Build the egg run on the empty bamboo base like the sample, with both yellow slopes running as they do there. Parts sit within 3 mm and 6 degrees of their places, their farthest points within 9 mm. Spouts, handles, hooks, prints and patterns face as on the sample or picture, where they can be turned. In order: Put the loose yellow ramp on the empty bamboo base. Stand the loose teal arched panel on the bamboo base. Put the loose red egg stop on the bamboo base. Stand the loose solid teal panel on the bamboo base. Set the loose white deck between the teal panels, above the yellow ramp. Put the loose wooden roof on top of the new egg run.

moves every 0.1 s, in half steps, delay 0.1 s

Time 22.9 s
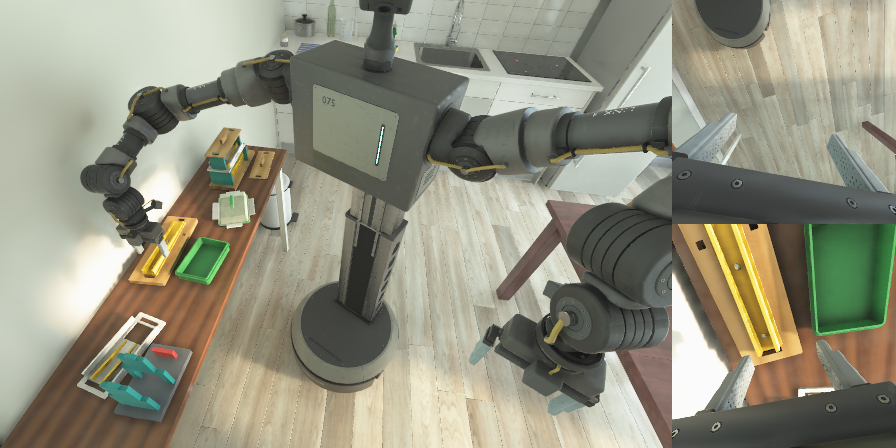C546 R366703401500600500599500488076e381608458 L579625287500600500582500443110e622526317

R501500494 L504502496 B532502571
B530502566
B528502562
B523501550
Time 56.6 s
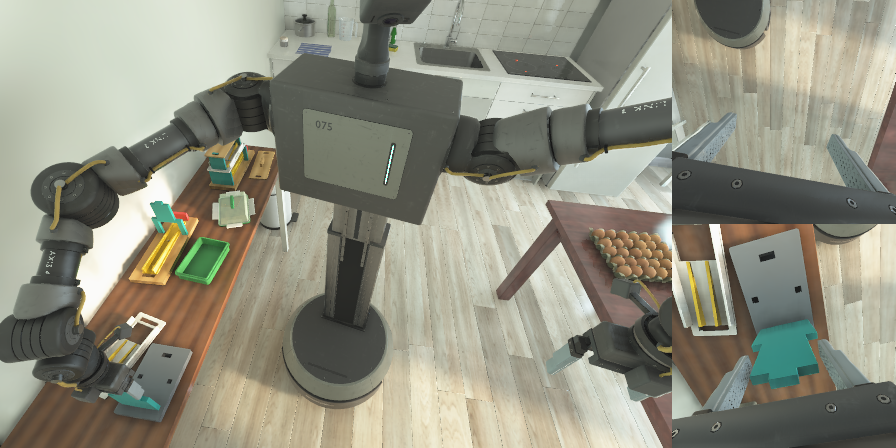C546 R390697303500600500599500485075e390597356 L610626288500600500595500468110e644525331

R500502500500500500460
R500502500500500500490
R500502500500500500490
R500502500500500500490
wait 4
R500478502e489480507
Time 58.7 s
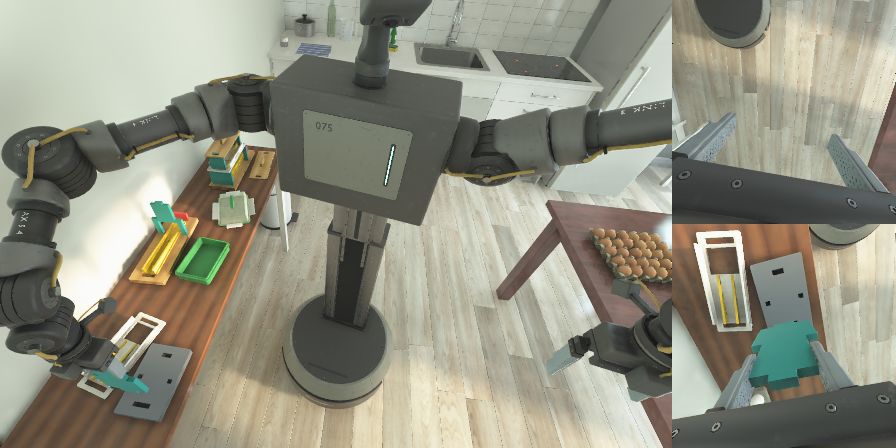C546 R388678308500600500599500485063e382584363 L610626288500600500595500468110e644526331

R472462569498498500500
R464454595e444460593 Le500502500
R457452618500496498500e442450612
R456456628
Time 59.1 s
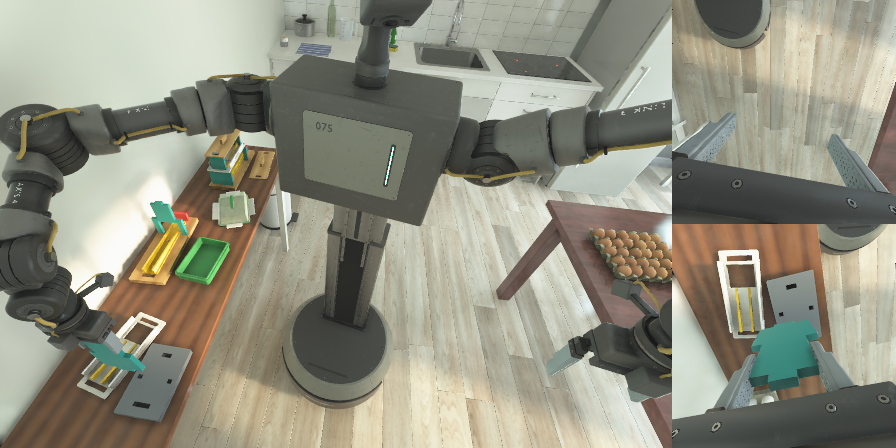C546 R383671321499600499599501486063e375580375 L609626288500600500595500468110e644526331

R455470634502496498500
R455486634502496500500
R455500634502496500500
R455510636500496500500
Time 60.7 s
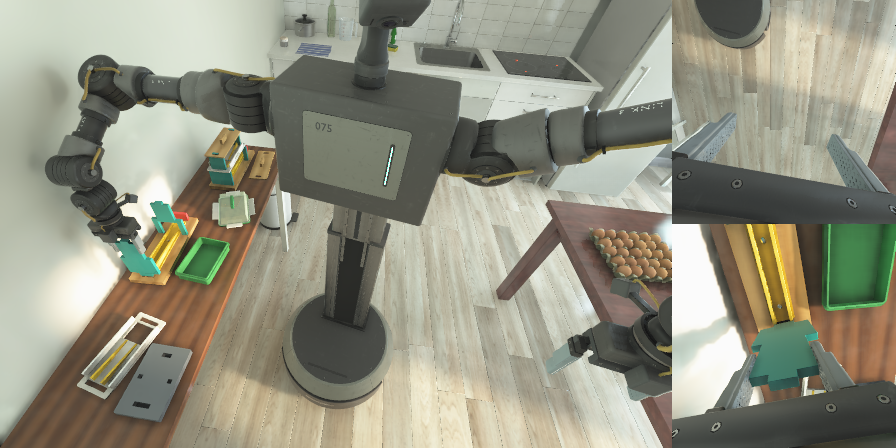C546 R356692399500600500600500492063e367585447 L609626288500600500595500468110e644526332

hold
hold
hold
R500498500
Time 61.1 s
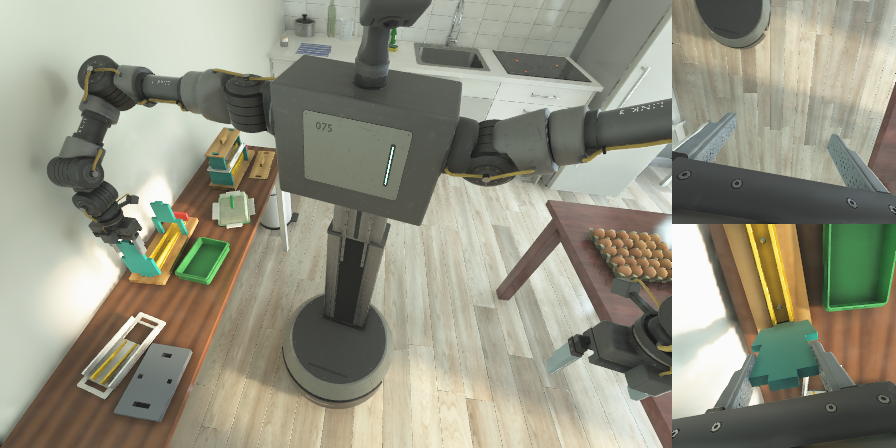C546 R356692399500600500600500492063e367585446 L610625288500600500595500468110e644526332

R500500502
R500500504
R500502504
R500504502
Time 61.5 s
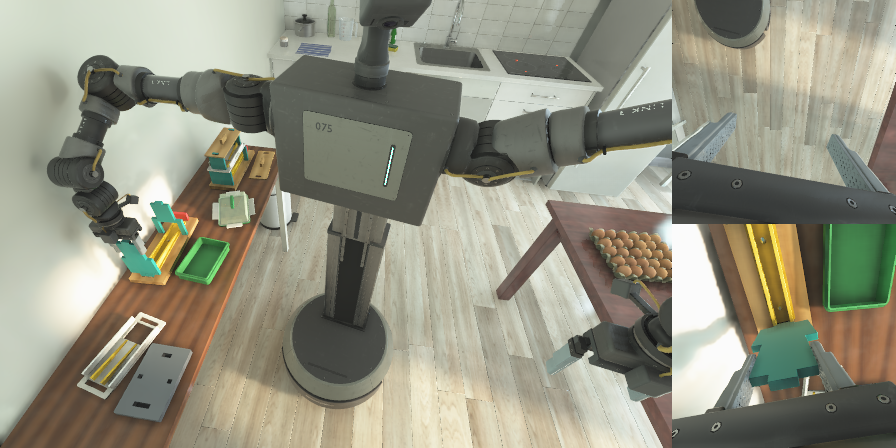C546 R356692400500600500600500492063e367585446 L610626288500600500595500468110e644526332

R502508500500498502500
R502512500
R500512500
R500512500
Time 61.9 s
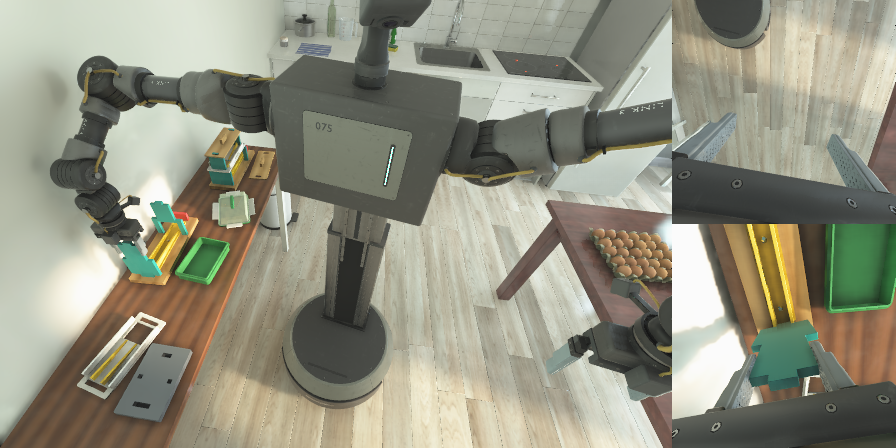C546 R356694400499600500600501492063e367585446 L610626288500600500595500468110e644526332

hold
hold
hold
R498512502
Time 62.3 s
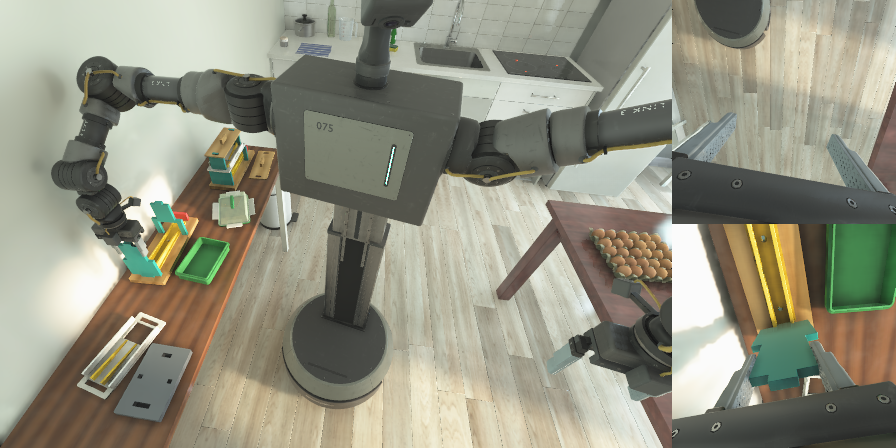C546 R356695400499600500600501492063e367585445 L610626288500600500595500468110e644526332

R498516502
R500520502
R500522500
R498524500
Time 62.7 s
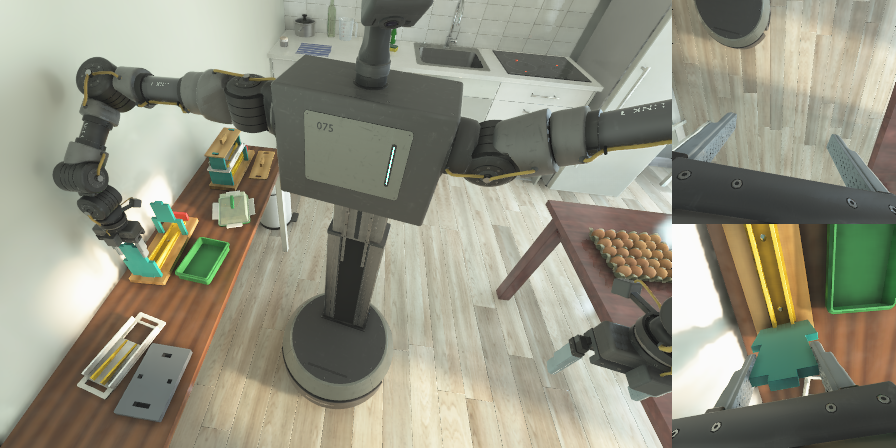C546 R356696400499600500600501492063e367585444 L610626288500600500595500468110e644526332

R498524500
hold
R500518502
R500510502
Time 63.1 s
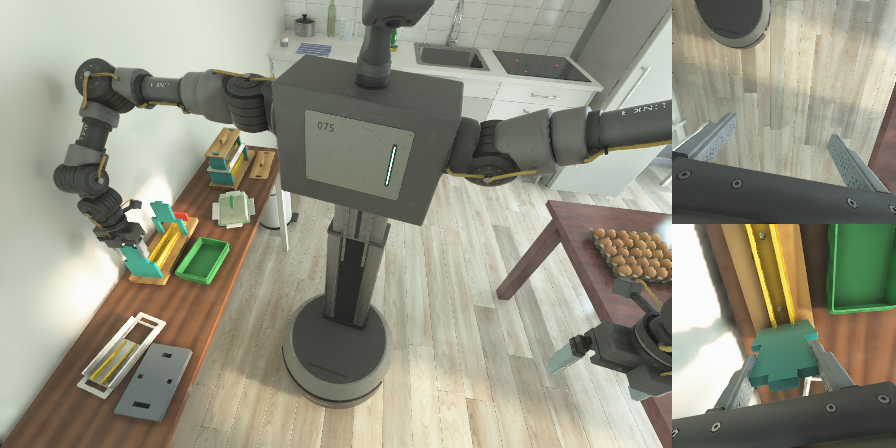C546 R356697399499600500600501492063e366585443 L610626288500600500595500468110e644526331

R500504502
R500502502
hold
hold
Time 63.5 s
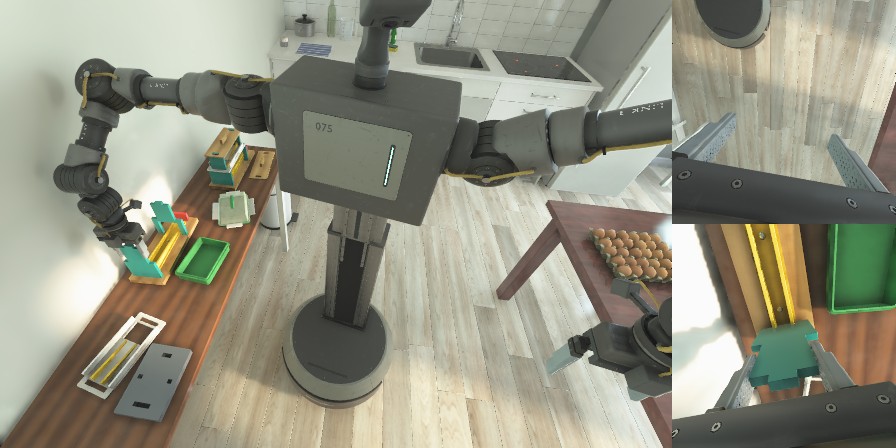C546 R356697400499600500600501492063e367586444 L609626288500600500595500468110e644526332

hold
R500498500
hold
hold
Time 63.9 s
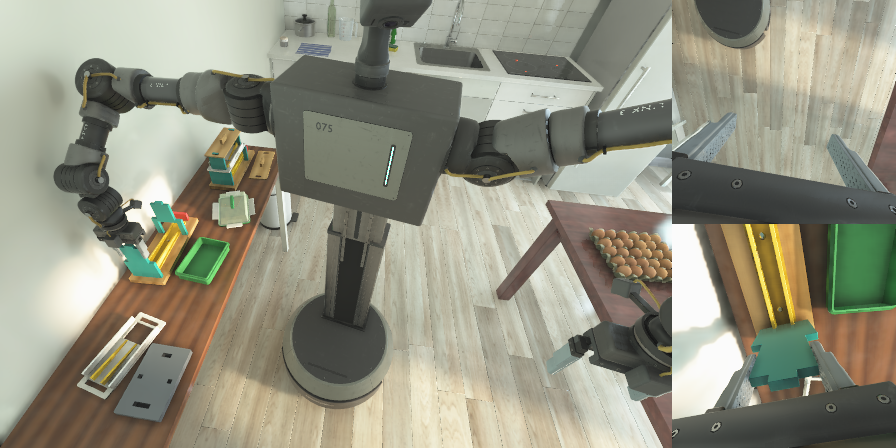C546 R356697400499600500600501492063e367585444 L610626288500600500595500468110e644526332

hold
R500500500500500500517
hold
hold
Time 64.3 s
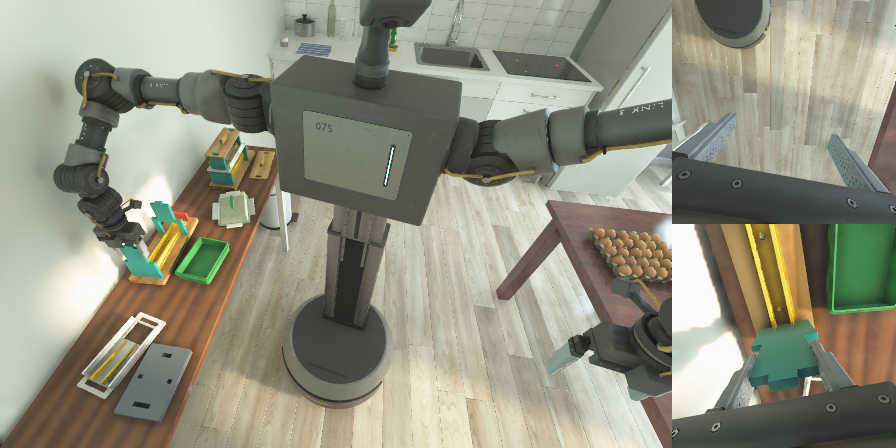C546 R356697400499600500600501492063e367585444 L610626288500600500595500468110e644526332

hold
hold
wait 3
R500486500
R500470502
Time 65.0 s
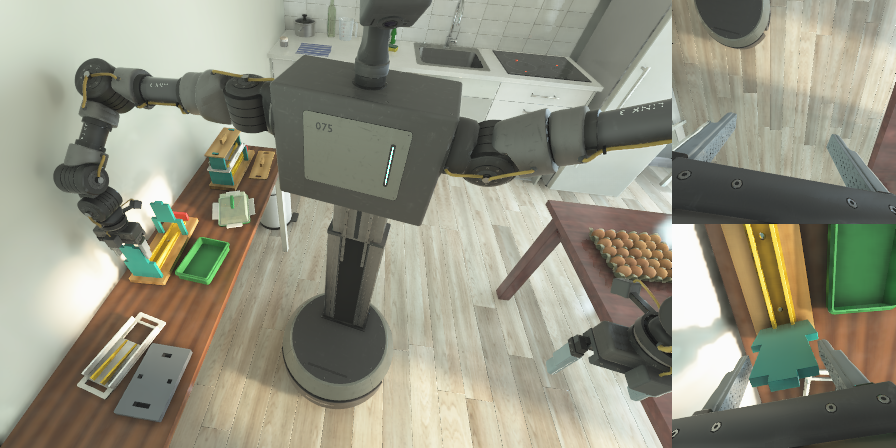C546 R356697400499600500600501492080e367585444 L610626288500600500595500468110e644526332

R500444502
R500430498500502498500
R504424478500504498500
R507434452500508500500
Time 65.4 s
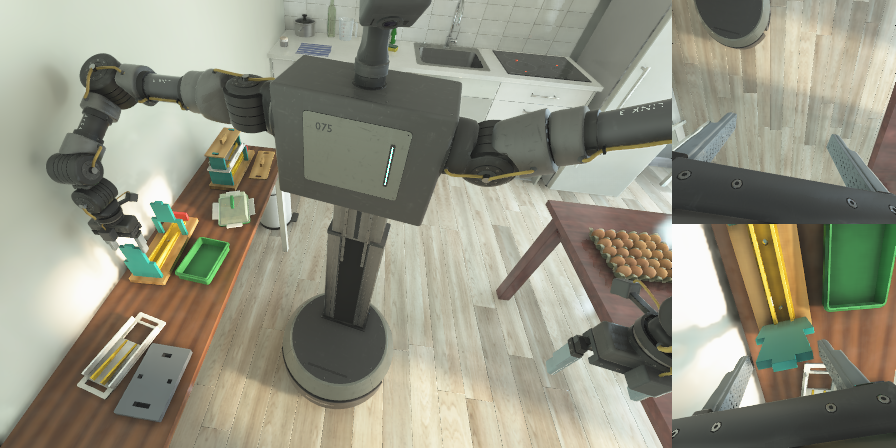C546 R356689400500600500600500492080e368584449 L609626288500600500595500468110e644526332

R511464415500512500500
R514496385502516500526
R516532373502516500500
R515560375500516500500
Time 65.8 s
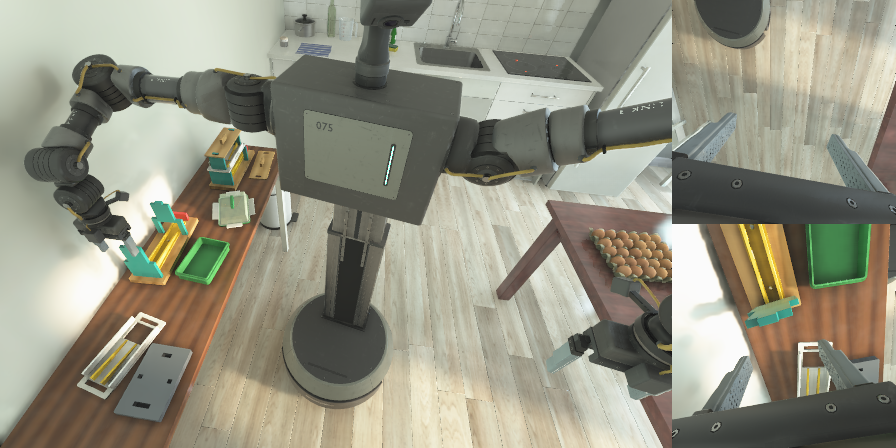C546 R358680386500600499599500485080e366584440 L610625289500600500595500468110e644526332

R517578383500516500500e495526359
R516586389500514500500e505534358
R513588395500512500500
R511594397498512500500
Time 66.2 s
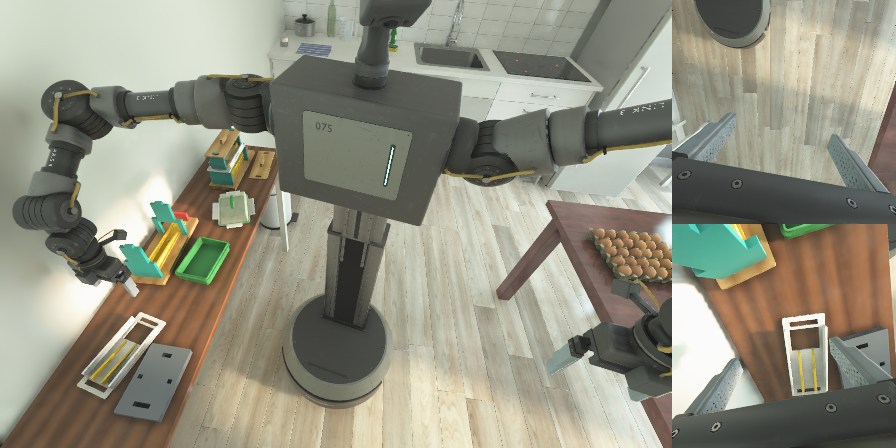C546 R361693363500600501597500475106e364588413 L609626288500600500595500468110e644526332

R510594407498512500500
R509594420498510502500
R506576446
R503556472500504502500
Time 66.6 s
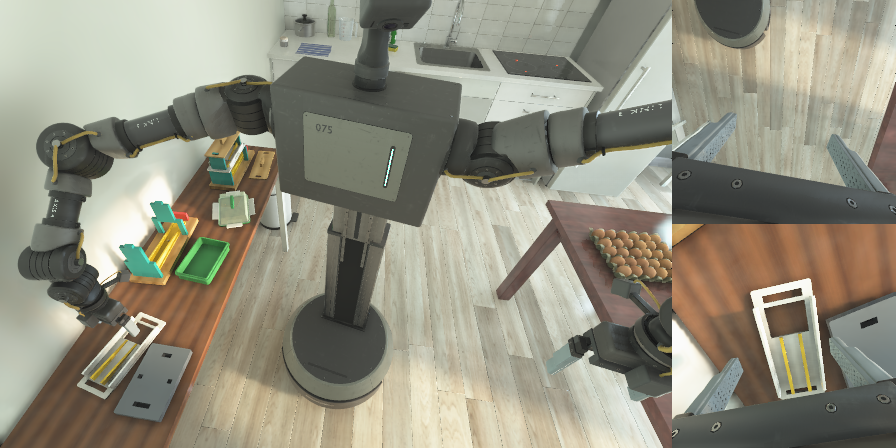C546 R363711345500600500595500468106e370600390 L610626288500600500595500468110e644526332

R499530490
R500512498
R500502502498500500500
R500500502
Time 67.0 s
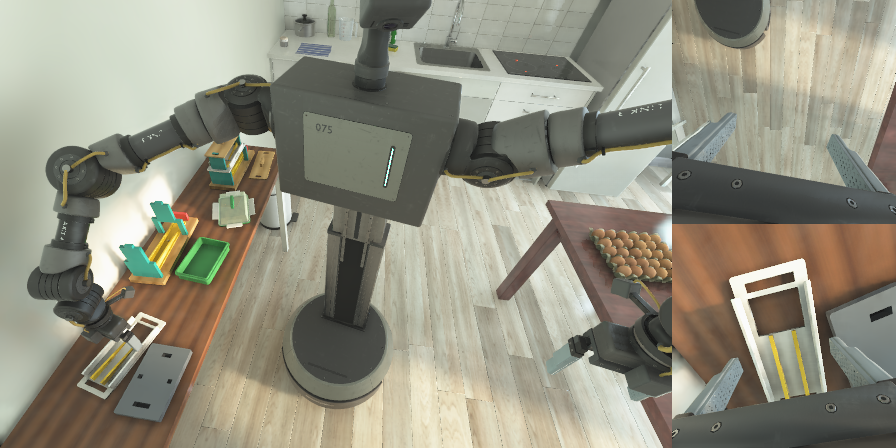C546 R364719341500600500594500466106e374606384 L610626288500600500595500468110e644526332

hold
R500506500
R500516500
R502530500
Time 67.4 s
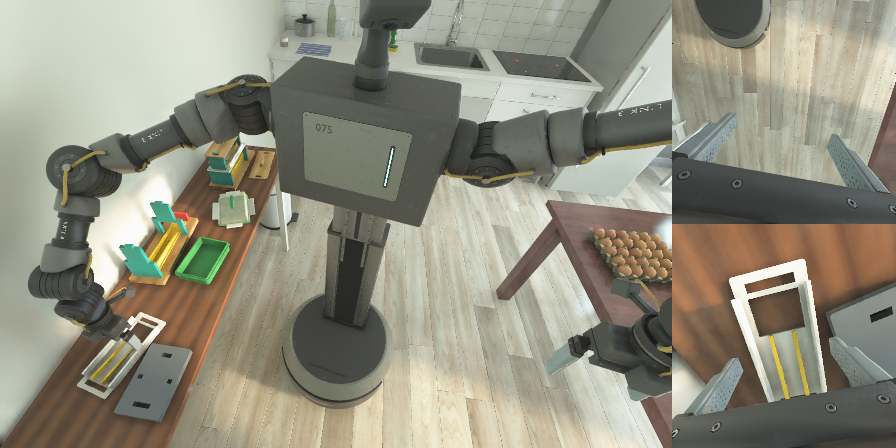C546 R364719342500600500594500466106e374606385 L610626288500600500595500468110e644526332

R500540500
R500542500
R498534500
R500522500500500500460
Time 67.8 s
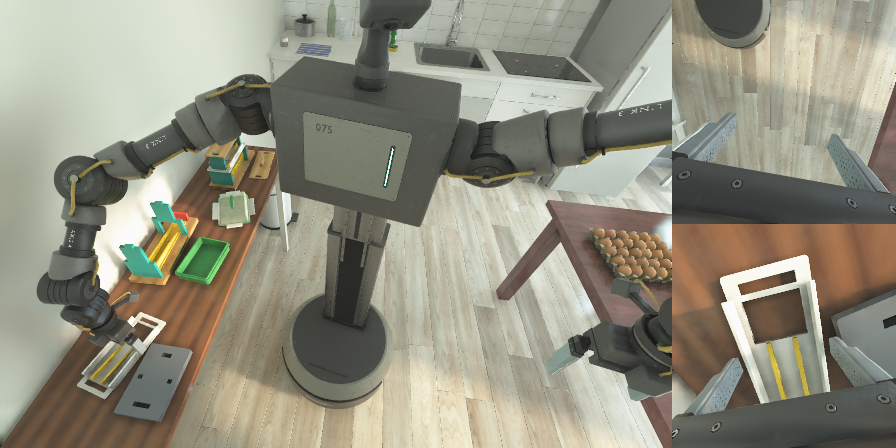C546 R364726342500600500594500466106e376611383 L610626288500600500595500468110e644526332

R502510500500500500460
R500504502500500500460
R500500500500500500460
R500500500500500500490
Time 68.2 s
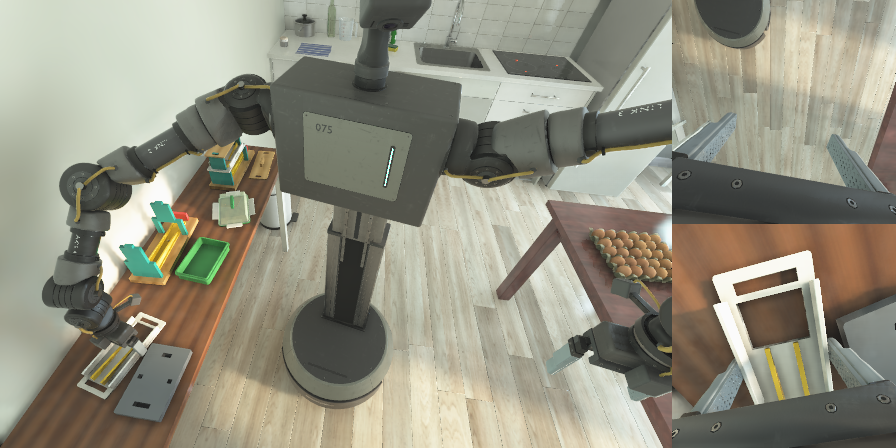C546 R364729342500600500594500466094e378614382 L610626288500600500595500468110e644526332

R500500500500500500490
R500500500500500500490
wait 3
R500486500e496484502
R500468500500498500500e487470507
R500442502500496500500e476450518
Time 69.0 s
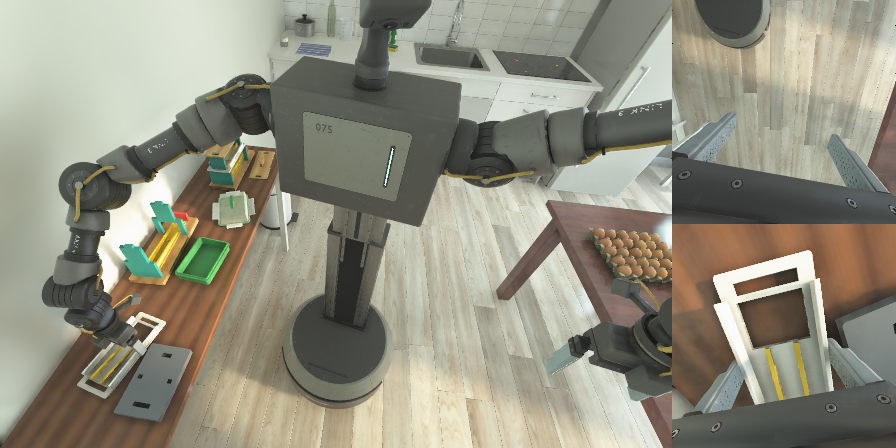C546 R364728342500600500594500466094e377613382 L610626288500600500595500468110e644526332

R501422508500488500500
R502408516500476500500
R501408524500462500500
R501428524500462500500
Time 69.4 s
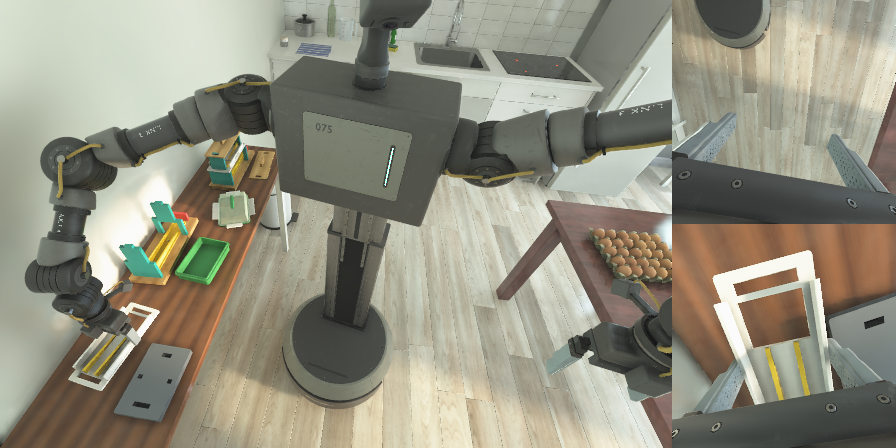C546 R364713343500600500597500476094e372603387 L610626288500600500595500468110e644526332

R502452520500468498500
R501478512500482498500
R502492504500492500500
hold
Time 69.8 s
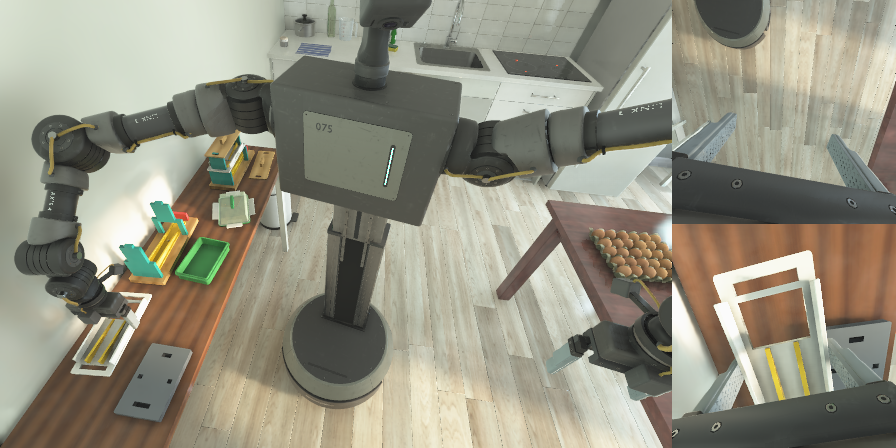C546 R364705347501600500600499494094e368595393 L610626288500600500595500468110e644526332

hold
hold
R501492512500486500500
R501484526500468500500
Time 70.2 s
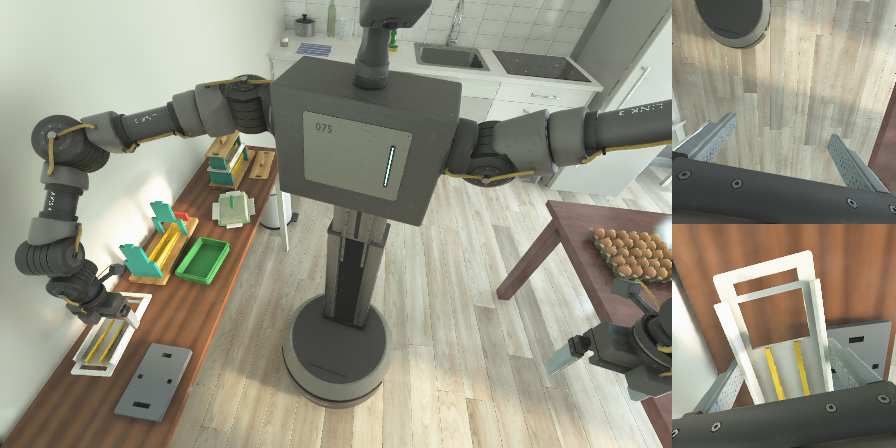C546 R364705347500600500600500495094e368595394 L610626288500600500595500468110e644526332

R501472546500442500500e485466543
R504462561500422500500e482462554
R506452571500406500500e482468576
R510446575500400500500
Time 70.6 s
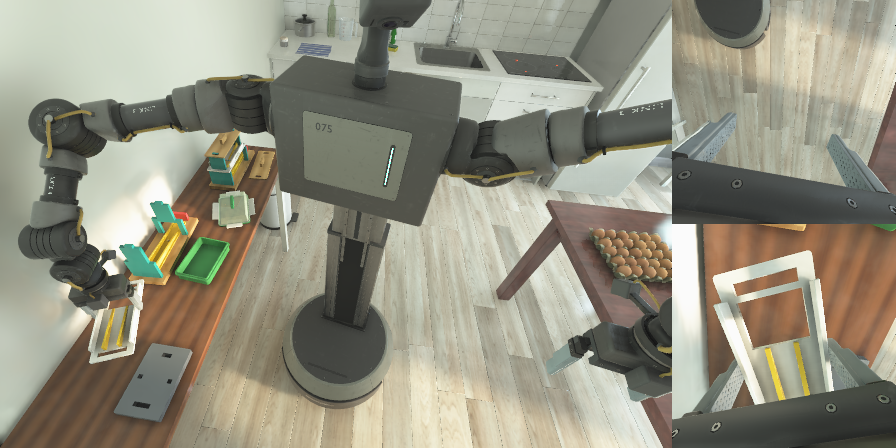C546 R364699355500600500594500535094e366590400 L609626288500600500595500468110e644526332

R512440572500398500500
R515436570500396500500
R515434566502396500500
R513436566502396500500
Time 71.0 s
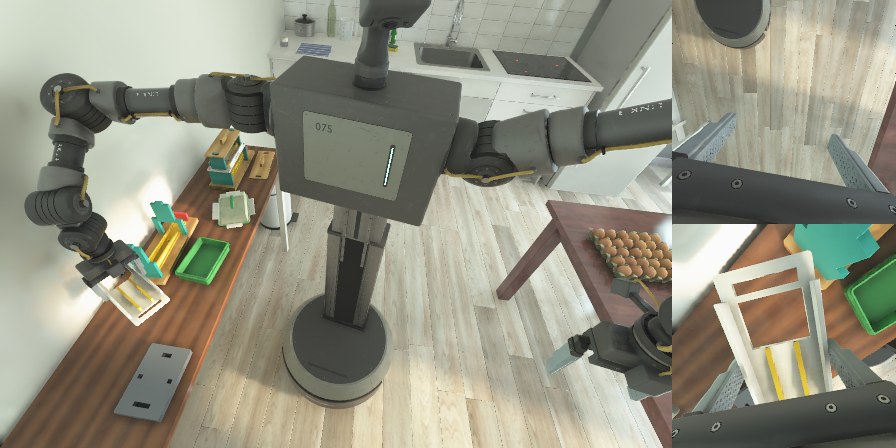C546 R367688369500600499552501585094e364585418 L609626288500600500595500468110e644526332

R504446571502396500500
R498458578500396500500
R489470587500396498500
R482478591500398498500
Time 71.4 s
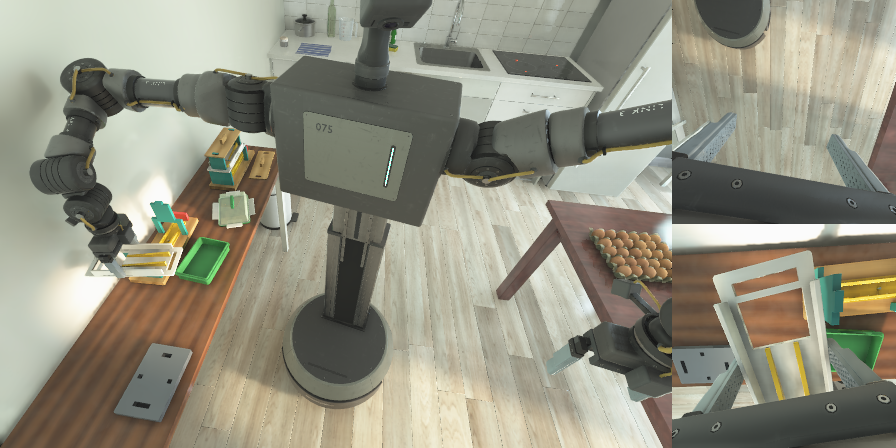C546 R367678385500600500478500598094e366583440 L610626288500600500595500468110e644526332

R478486594500398500500
R478492596500398500500
R475498600500396500500
R473504600500396500500
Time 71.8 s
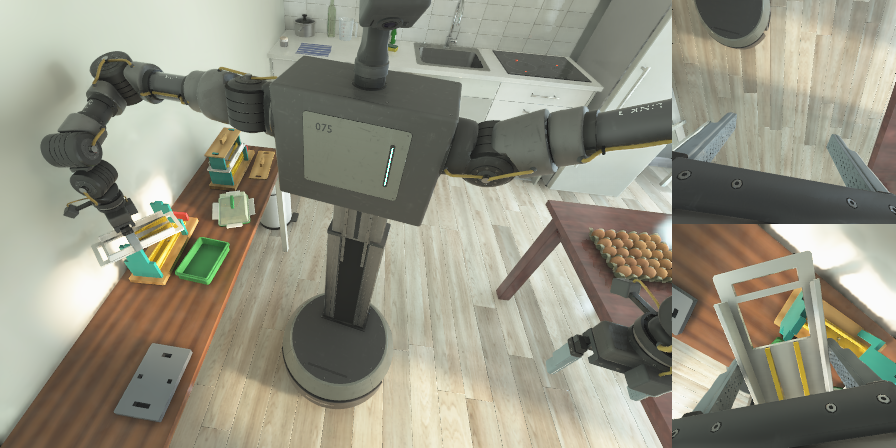C546 R363676401500600500428501570094e370585454 L609626288500600500595500468110e644526332

R474514592500406500500
R476522578500420502500
R484528555502444502500
R491528531502466500500
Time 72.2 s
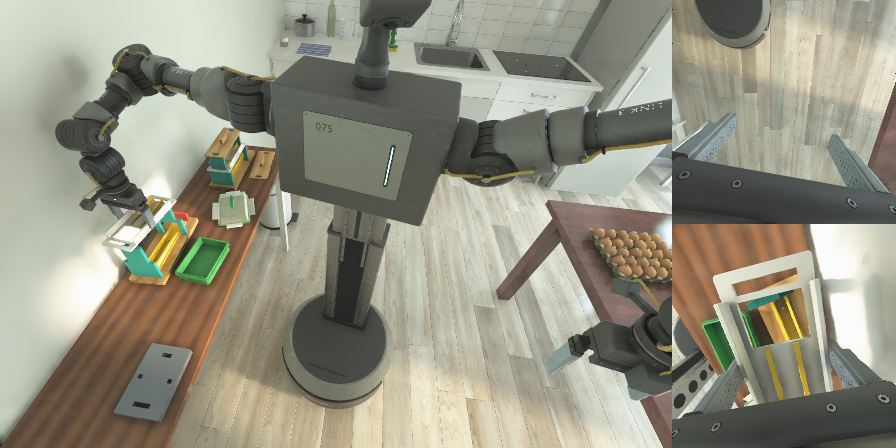C546 R359679417500600499402500519094e377584468 L610625288500600500595500468110e644526332

R497520512500484500500
R498508504500494500500
hold
hold
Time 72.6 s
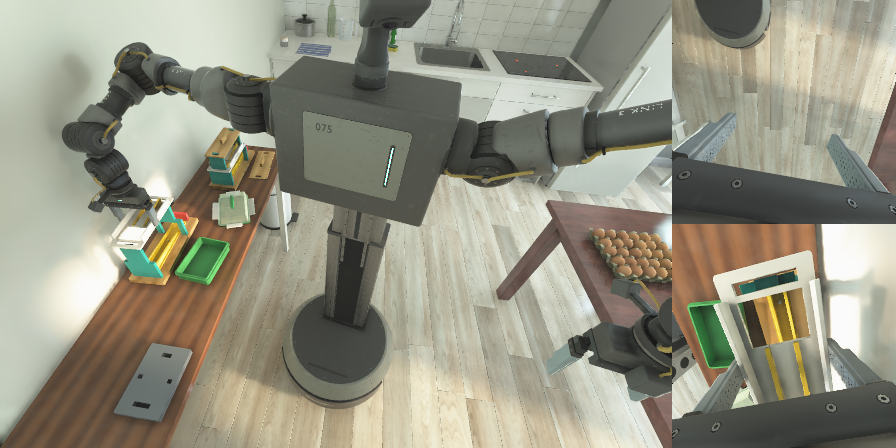C546 R358682420500600500400500508094e378584470 L609626288500600500595500468110e644526332

hold
R500502498
R500504498
R500508498
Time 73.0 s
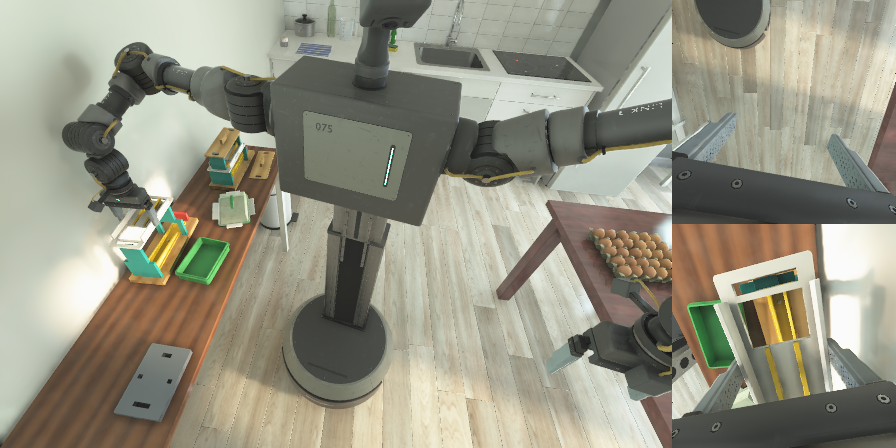C546 R358682420500600500400500508094e378584470 L610626288500600500595500468110e644526332

R500510500
R500512502
R500512502
R500512502
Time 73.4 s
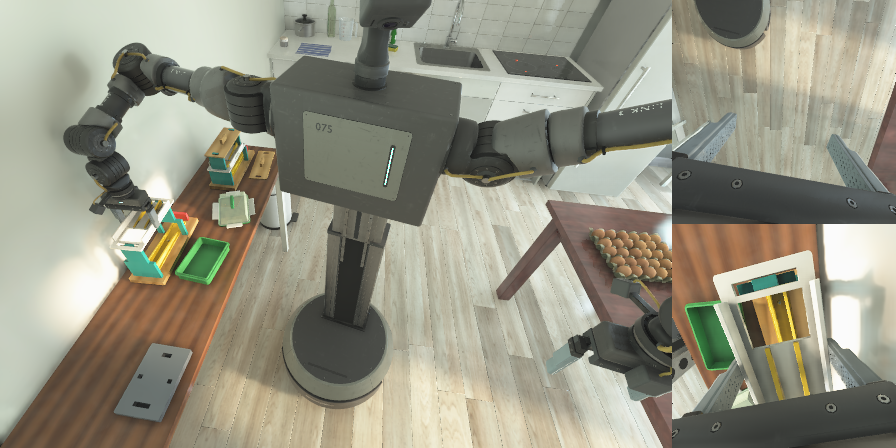C546 R358684420500600500400500508094e377584469 L610626288500600500595500468110e644526332

R500512500
R502512500
R502512500
R500510500
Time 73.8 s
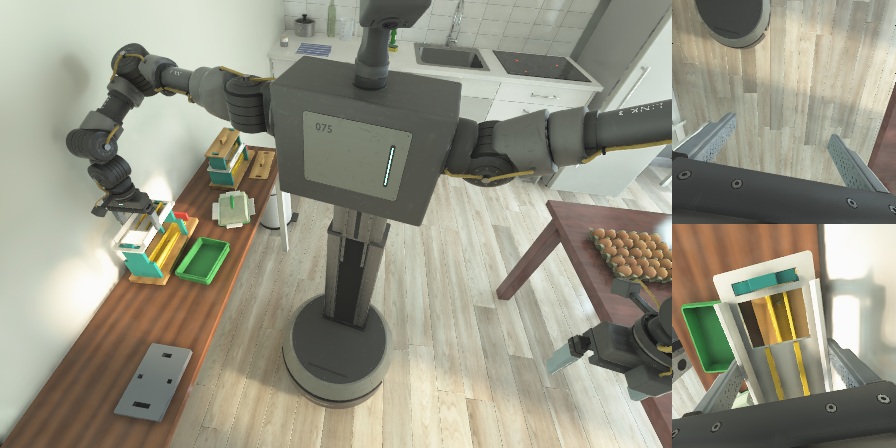C546 R358687420500600500400500508094e377584468 L610626288500600500595500468110e644526332

R500508500
hold
hold
hold
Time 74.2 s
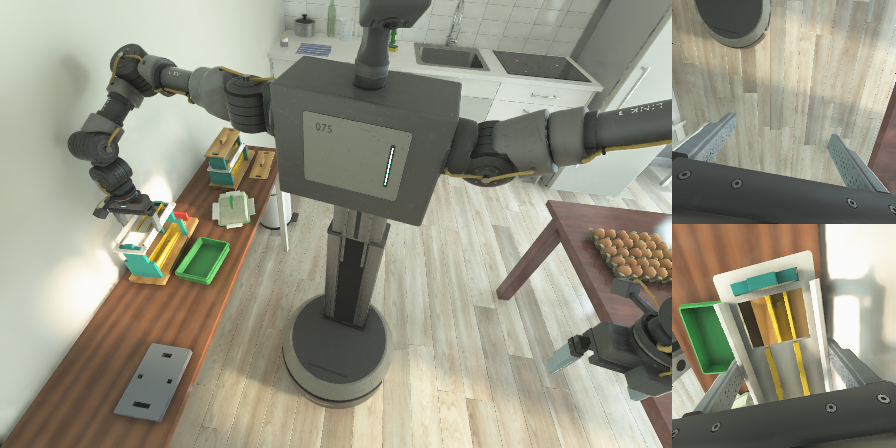C546 R358688420500600500400500508094e376584467 L609626288500600500595500468110e644526332

R500514500
R500530500
R500544500
R500548500
R500550500e478498457
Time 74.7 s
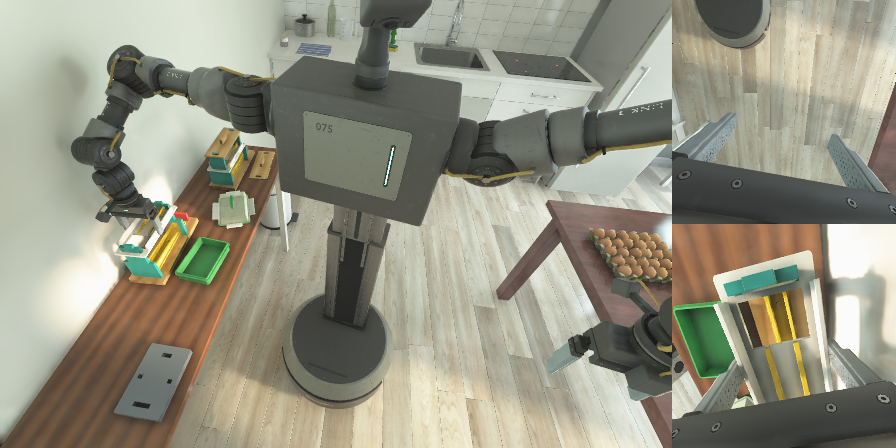C546 R358693420500600500400500508094e375585464 L610626288500600500595500468110e644526332

R500550500e477496451
R502540500
R502526500
R500512500
